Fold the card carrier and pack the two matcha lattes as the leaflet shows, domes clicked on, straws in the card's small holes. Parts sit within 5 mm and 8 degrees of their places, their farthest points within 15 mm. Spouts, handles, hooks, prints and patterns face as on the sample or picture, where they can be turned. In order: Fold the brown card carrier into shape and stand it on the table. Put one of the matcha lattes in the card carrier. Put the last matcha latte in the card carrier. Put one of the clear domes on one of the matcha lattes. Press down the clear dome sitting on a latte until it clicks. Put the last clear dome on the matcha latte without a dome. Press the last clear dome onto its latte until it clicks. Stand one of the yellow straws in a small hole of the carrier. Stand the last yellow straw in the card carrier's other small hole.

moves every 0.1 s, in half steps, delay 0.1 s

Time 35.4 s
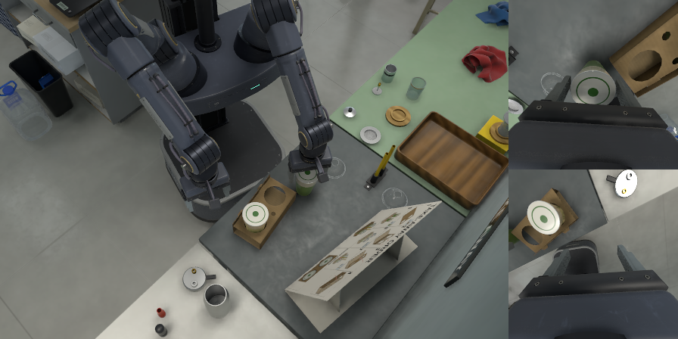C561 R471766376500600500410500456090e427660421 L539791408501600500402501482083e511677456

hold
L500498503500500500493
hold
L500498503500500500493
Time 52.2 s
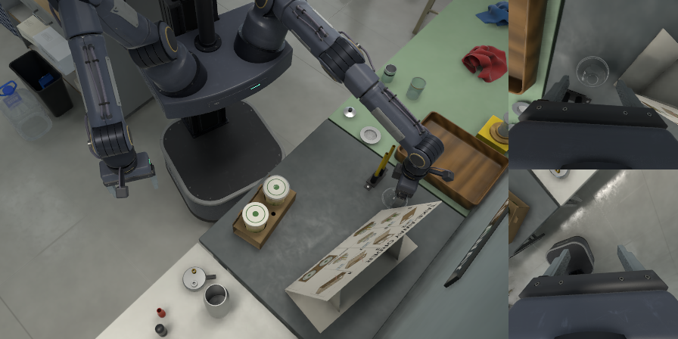C561 R425756379500600500404500473090e408651440 L608798400500600500460500408090e556714452

L500512503
L501528506500498500500
L501542506
L499544504
L500540503
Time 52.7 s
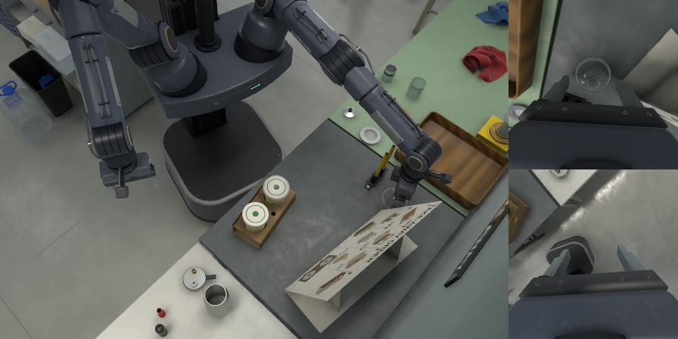C561 R425756379500600500404500473090e408651440 L609803400500600500461500408090e556717452

L499526502
L499512502
hold
hold
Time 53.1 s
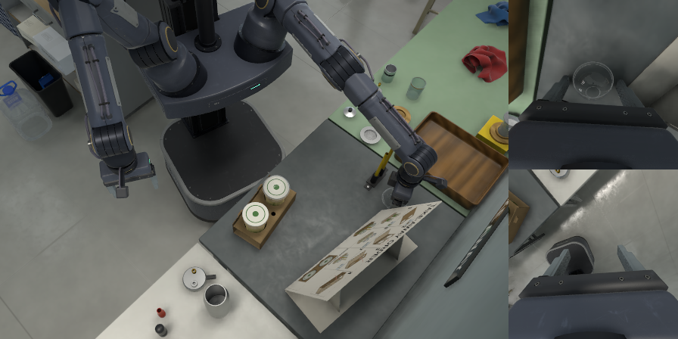C561 R425756379500600500404500473090e408651440 L608810400500600500461500408089e557722452

L500498503500500500487
hold
hold
hold
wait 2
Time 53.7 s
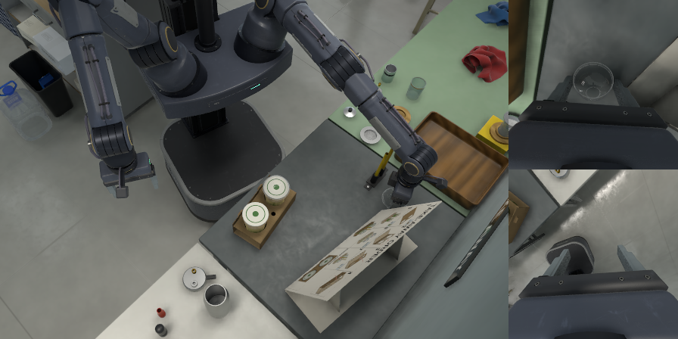C561 R425756379500600500404500473090e408651440 L609810400500600500461500408077e558722452

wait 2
L499474502
L499446502e485466497
L496412502
L490396500500502500500
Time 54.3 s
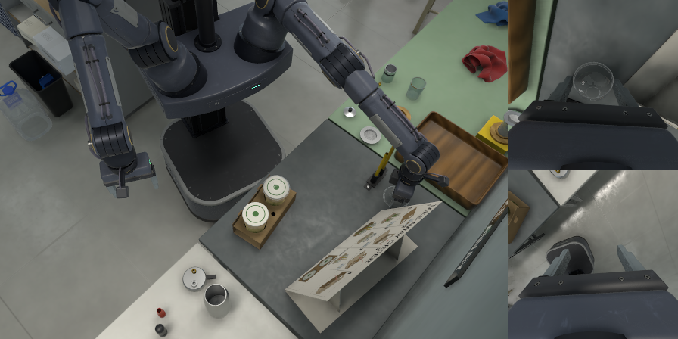C561 R425756379500600500404500473090e408651440 L609804400500600500461500408077e556718451

L469394495500506500500
L447404488500512500500
L420428484500516500500
L402450478500520500500
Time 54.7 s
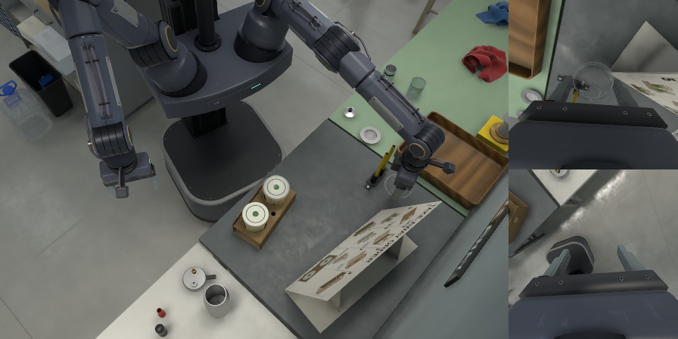C561 R425756379500600500404500474090e408651440 L602783398500600500457500410077e549701451

L393466476500522500500e422460492
L391474477500522500500
L391476477500522500500
L389478476500522500500
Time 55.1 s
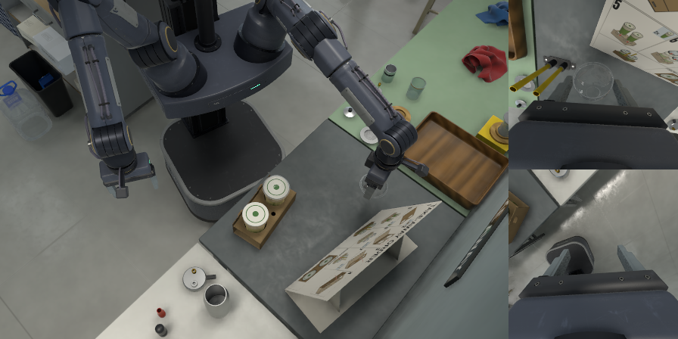C561 R425756379500600500404500474090e408651440 L581775393500600499444500417077e532691450

L389478476502522501500
L390478474502522501500
L392476475500524500500
L391478477500524500500e440494503
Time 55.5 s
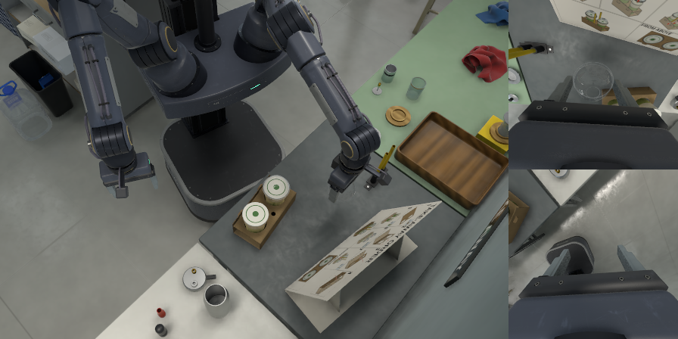C561 R425756379500600500404500473090e408651440 L557771388500600500431500428077e519685451

L393478476500522500500e443500503
L393478476500522500500e450504503
L392476475499522502500e453506503
L389478476499522502500
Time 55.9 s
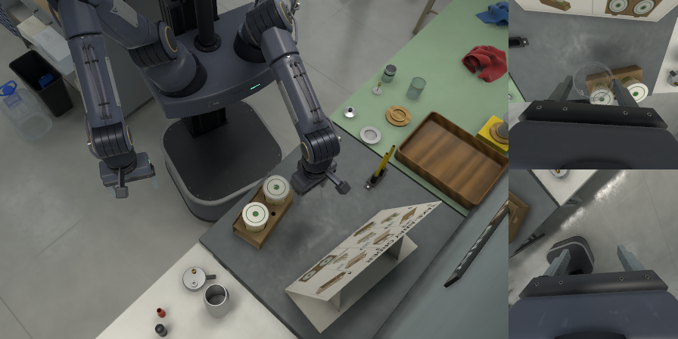C561 R425756379500600500404500474090e408651440 L534766382501600500420501441077e507684452

L392486475500522500500
L393500476500522500500
L414536482499518502500
L438568487499512502500
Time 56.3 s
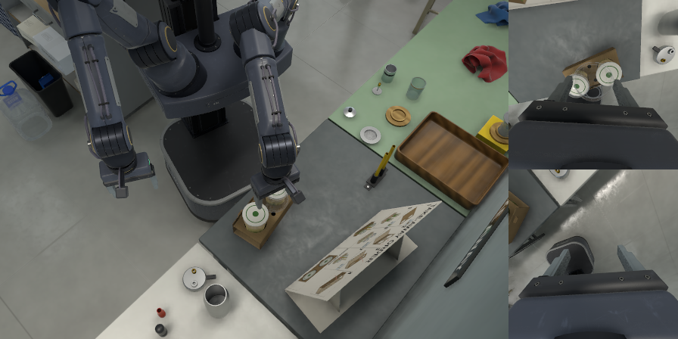C561 R425756379500600500404500473090e408651440 L510764376501600500411501455077e498688452

L466576495
L488562499500502500500
L500536503
hold
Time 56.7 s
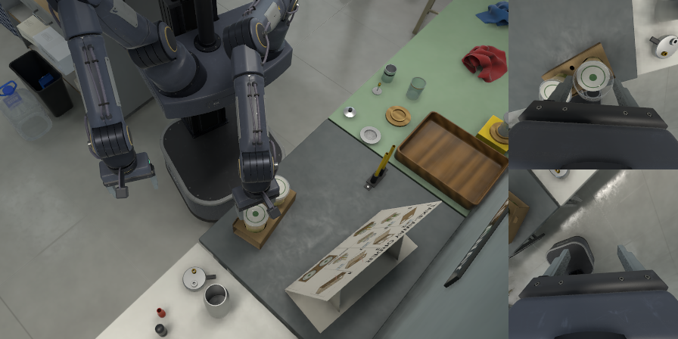C561 R425756379500600500404500473090e408651440 L501778374501600500408501460077e494697449

L500498503
L500498503
L500500503
L500504503
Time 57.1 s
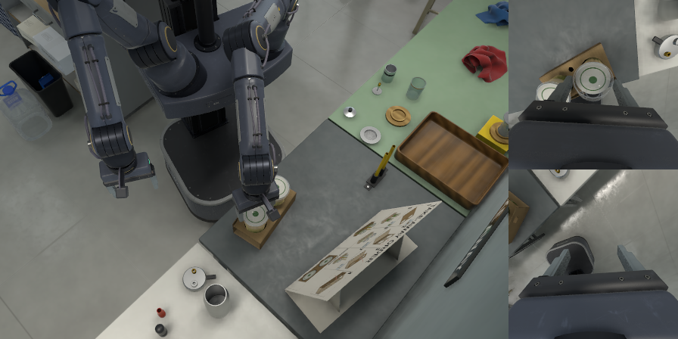C561 R425756379500600500404500474090e408651440 L501780374500600500408500460077e494697449

L499510504
L500514503
L500512503500500500512
hold
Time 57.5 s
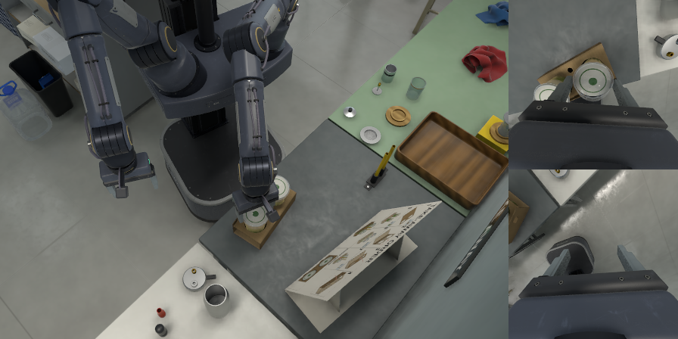C561 R425756379500600500404500474090e408651440 L501782374501600500408500460077e494698449

hold
L500498503
hold
hold
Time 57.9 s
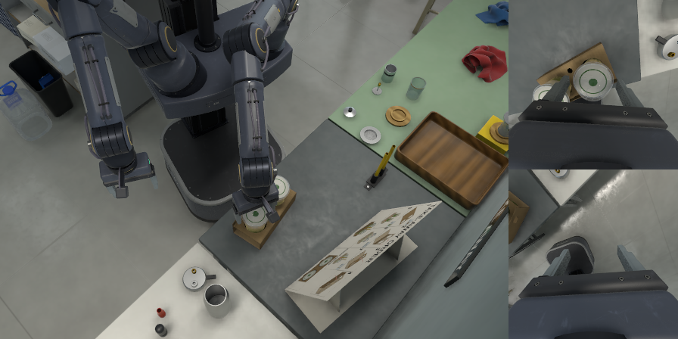C561 R425756379500600500404500474090e408651440 L501783375501600500408500460089e494698449

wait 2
L500518503
L500538503e496528492
L502550504e497536488
L503548502
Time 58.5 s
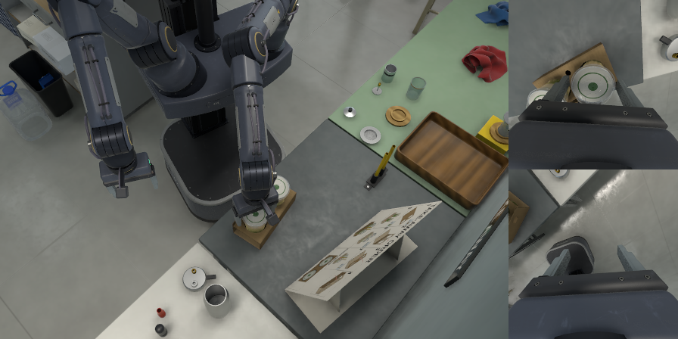C561 R425756379500600500404500474090e408651440 L501788375500600500408501460089e494701448

L502540501
L500528503
L500522503
L500524503
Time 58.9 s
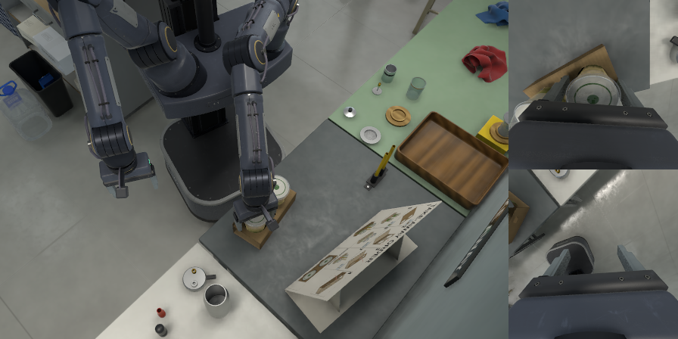C561 R425756379500600500404500473090e408651440 L501795374500600500408500460089e494706447

hold
hold
L502526507
hold
hold
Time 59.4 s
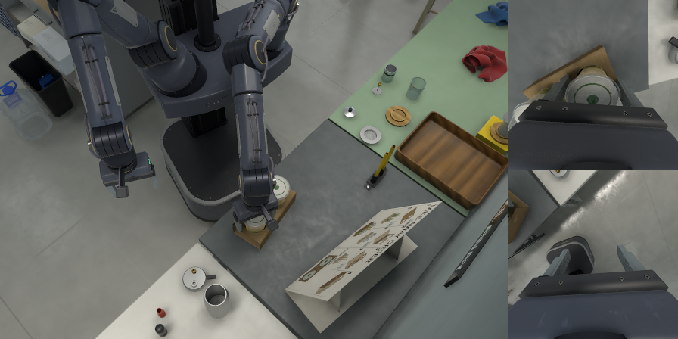C561 R425756379500600500404500473090e408651440 L501795374500600499408500460089e494706446

L502528507
L502530507
L502534507
L501536508
L501536508
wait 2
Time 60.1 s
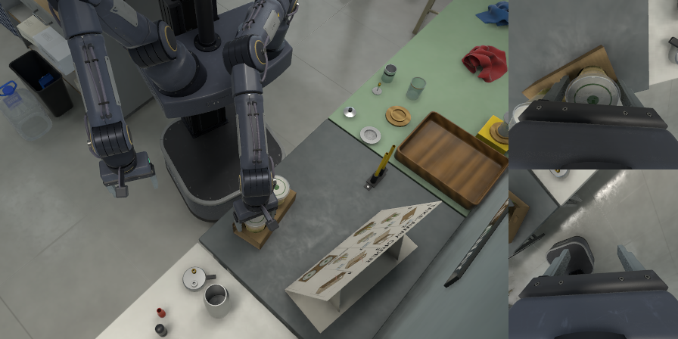C561 R425756379500600500404500473090e408651440 L501795374500600499408500460089e494706446

L502510507
L502480507
L501436506
L499394504
L504382505500502500500e500444520
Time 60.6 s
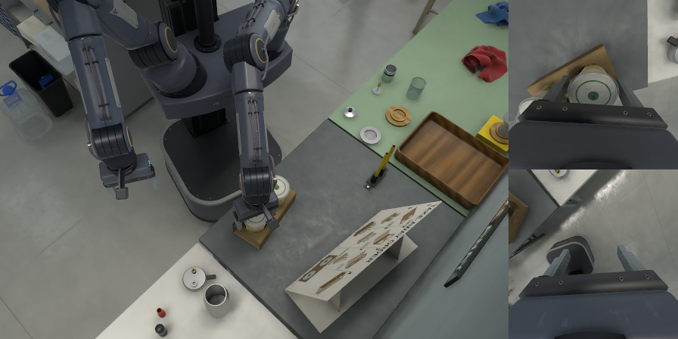C561 R425756378500600500404500474090e408652440 L502790374500600500408500460089e494703447

L514386508500504500460
L536402519497506500460
L562418531496510499460
L585450540496514499460
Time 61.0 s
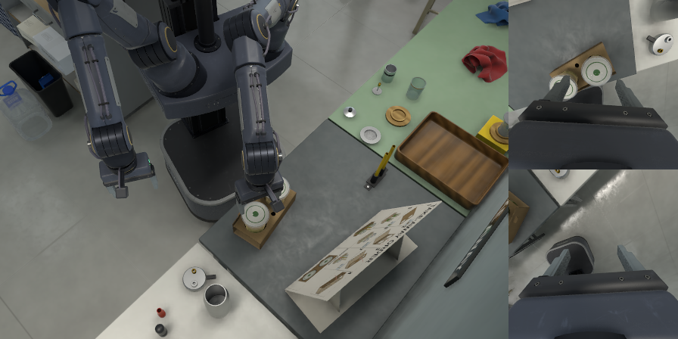C561 R425756378500600500404500473090e408651440 L505767376500600499407500462080e495689452

L599478545496518499460
L605496550494518498473e538452523
L605500550494518498500e539460521
L603502548494518498500e547466520
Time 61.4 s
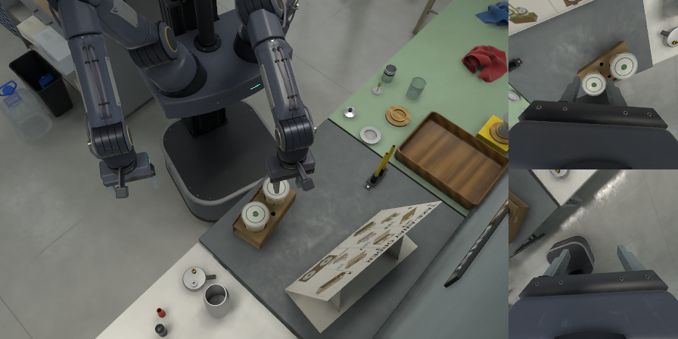C561 R425756379500600500404500473090e408651440 L525760385500600495404499474044e503676459

L605502547493518500500e556470519
L603502548493518500500
L603502548494518498500
L605502550494520498500
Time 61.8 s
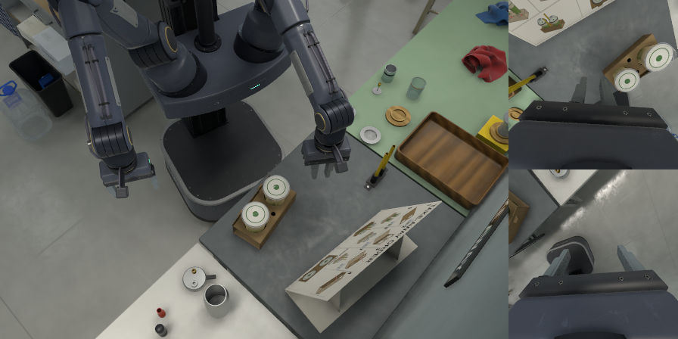C561 R425756379500600500404500474090e408651440 L547761394499599490401498487024e514668463

L605502550494518498500
L605502550494518498500
L605502550493518500500e570496519
L602502547493518500500
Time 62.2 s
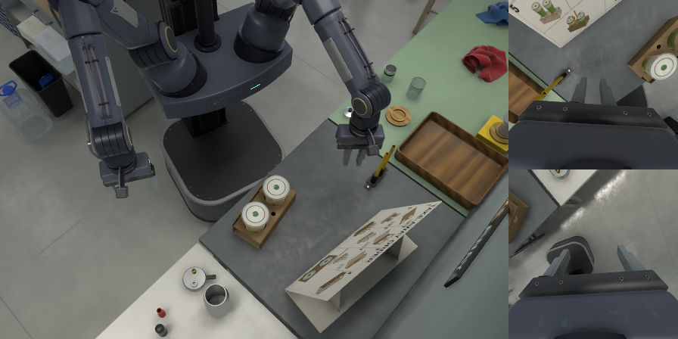C561 R425756379500600500404500474090e408651440 L569761404499599485400499501024e530665468

L599502545494518498500
L583502539494516498500
L560500529496510499500
L531500515
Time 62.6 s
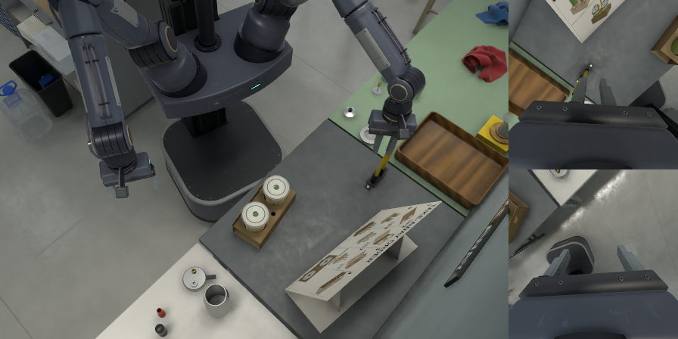C561 R425756379500600500404500474090e408651440 L590762414497598481401500514024e544665473

L512498507
hold
L499500502500500500500
L499502502
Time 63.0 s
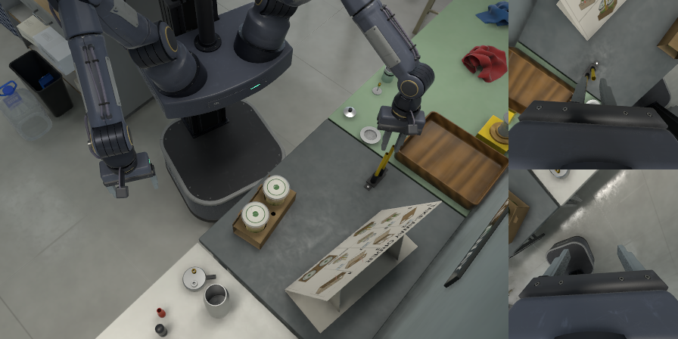C561 R425756379500600500404500474090e408651440 L594762415497598480401500516024e547665474

L499514502
L497528500
L497544498
L496550495
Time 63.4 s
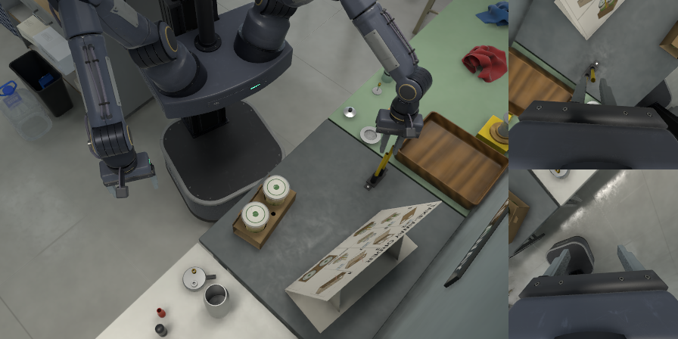C561 R425756379500600500404500473090e408651440 L593766415497598480401500516024e548667473

L498546496
L500534497
L498518499
L500504500
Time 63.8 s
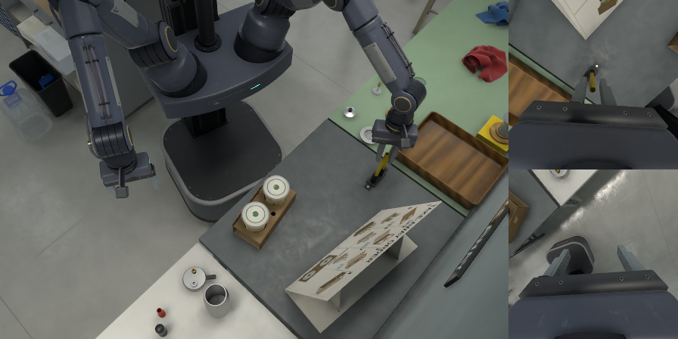C561 R425756379500600500404500473090e408651440 L593776414497598480401500516024e550671470

hold
L500500503500500500485
Le495504494
hold
hold
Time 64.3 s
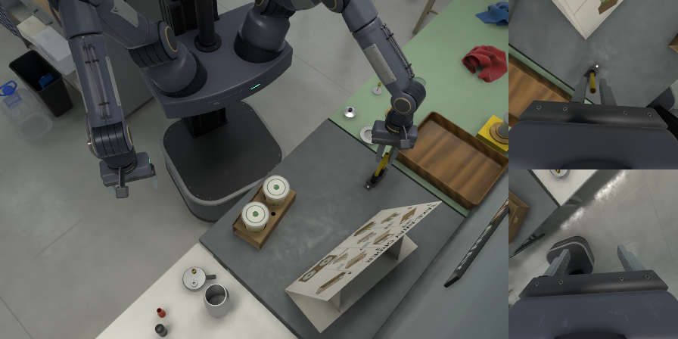C561 R425756379500600500404500474090e408651440 L593776414497598480401500516024e550672469

hold
hold
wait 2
L499476502
L500452500
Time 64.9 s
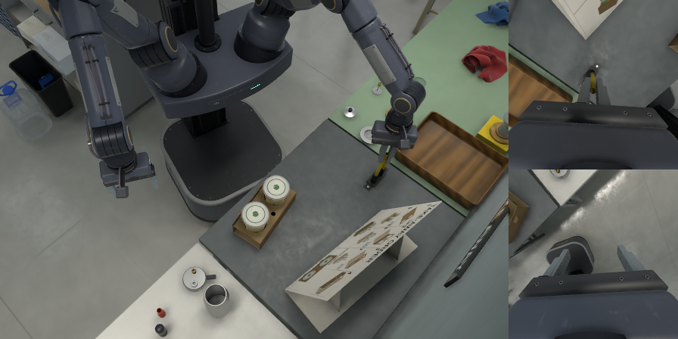C561 R425756379500600500404500474090e408651440 L593776414497598480401500516010e549672469

L498424499
L494410495500502500500
L468424476500510500500
L443450453500518500500
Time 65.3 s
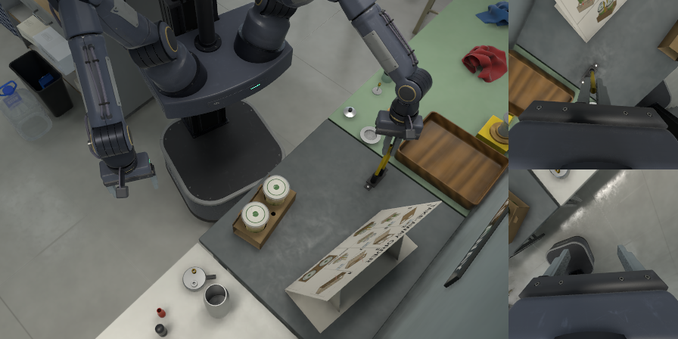C561 R425756379500600500404500474090e408651440 L593762413497598480401500516010e546666473

L428478440500524500500e466508475
L421490435500526500500
L418496435500524500500
L416498436500526500500
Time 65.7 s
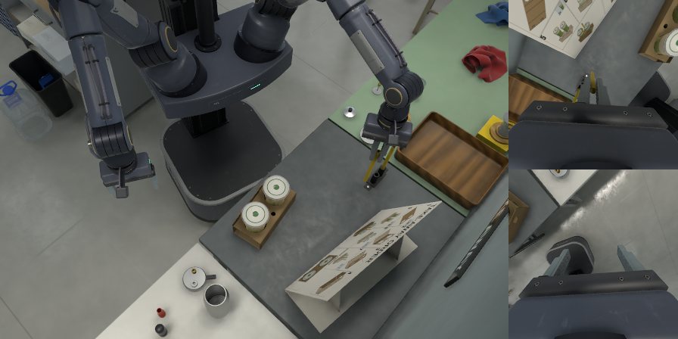C561 R425756379500600500404500474090e408651440 L579755401494598481405500532010e539666470

L415498443500526500500
L410498447499526502500
L408496457499526502500e462514477
L402496465499526502500
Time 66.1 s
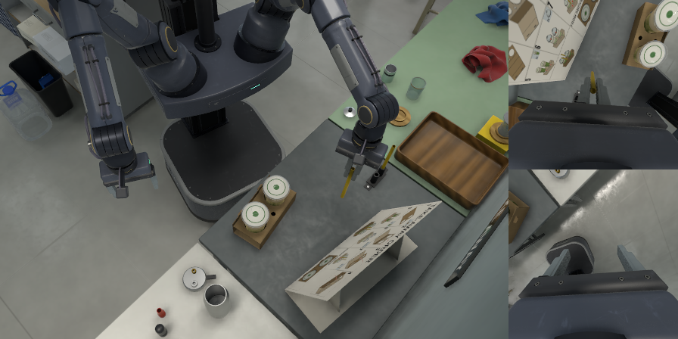C561 R425756379500600500404500473090e408651440 L560755388490598483413500549010e533670464

L397496474498526499500
L399498483500526500500
L395498490500526500500
L398498494499526502500
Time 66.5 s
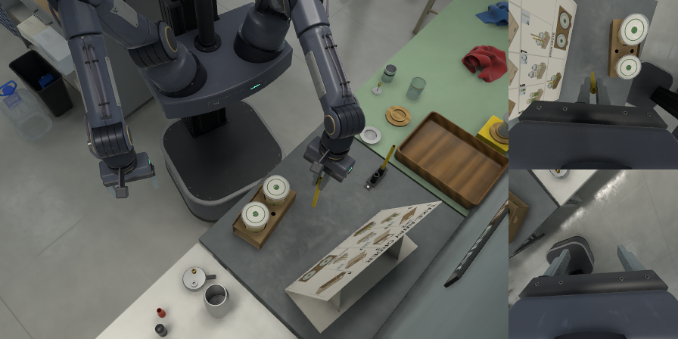C561 R425756379500600500404500474090e408651440 L538754382487598485424500565010e524671462

L398504497499526502500
L407514499500522500500
L436528500500514500500e467516488
L472536502500506500500
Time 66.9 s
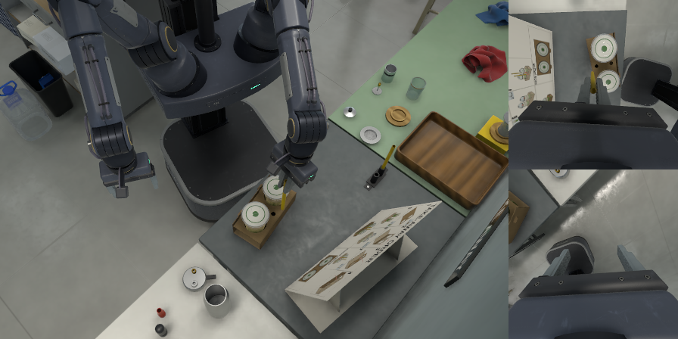C561 R425756379500600500404500474090e408651440 L517756380485598488437500578010e516671461

L496526502
hold
hold
L500498503
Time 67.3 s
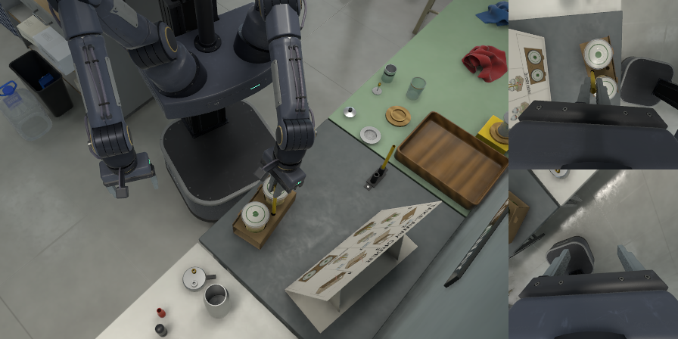C561 R425756379500600500404500473090e408651440 L513761380484598488439500580010e514673459

L500500503
L500508503499500502500
L500516503
L500520503
L500518503
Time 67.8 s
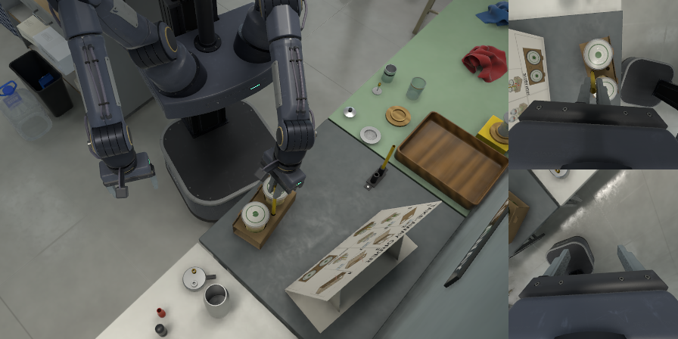C561 R425756379500600500404500474090e408651440 L513763380484598488439500580010e514674459

hold
L502502501
hold
L500498503
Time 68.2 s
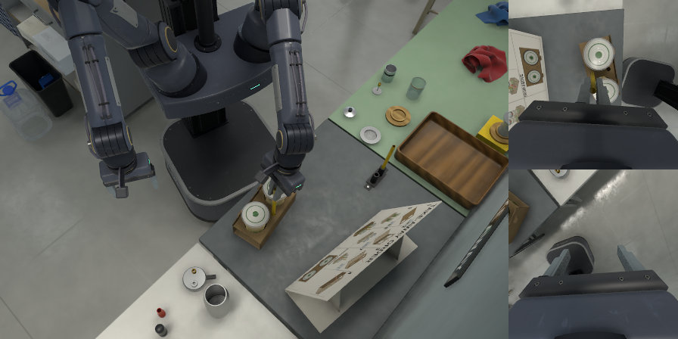C561 R425756379500600500404500474090e408651440 L513766380484598488439500580010e514675458

L500500503
L500512503
L500528503
L500540503
L500542503
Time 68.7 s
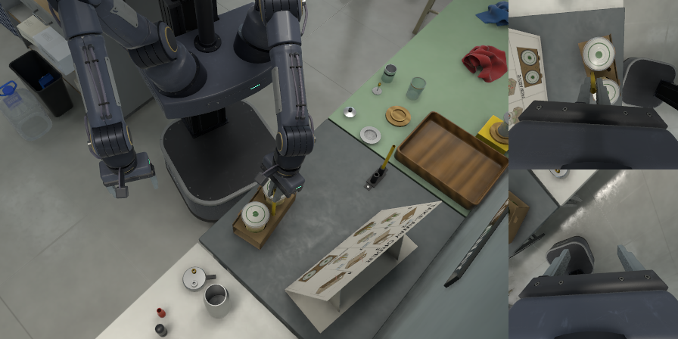C561 R425756379500600500404500474090e408651440 L513769380484598488439500580010e515676457

L500534503
L500522503500500500514
L500510503
hold
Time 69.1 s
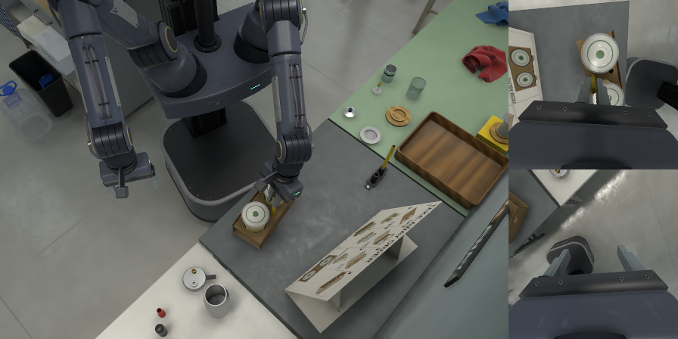C561 R425756379500600500404500473090e408651440 L513776380484598488439500580010e515679455

hold
hold
hold
hold
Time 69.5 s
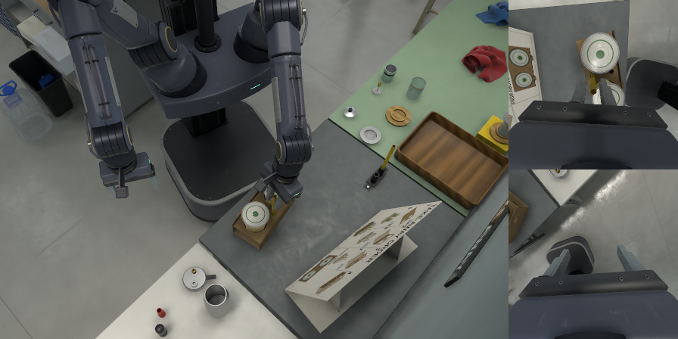C561 R425756379500600500404500474090e408651440 L513777380484598488439500580024e515679455

hold
hold
L502476501
L505450504
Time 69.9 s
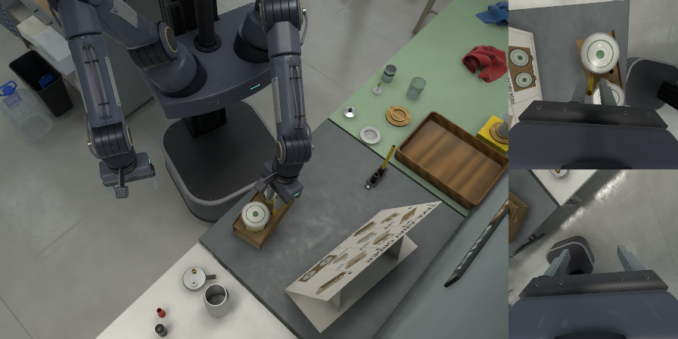C561 R425756379500600500404500474090e408651440 L513777380484598488439500580024e515679455

L516424509497494500500e500462527
L533416519497488500500e506452536
L559434531496478502500e518450540
L581466542496468502500
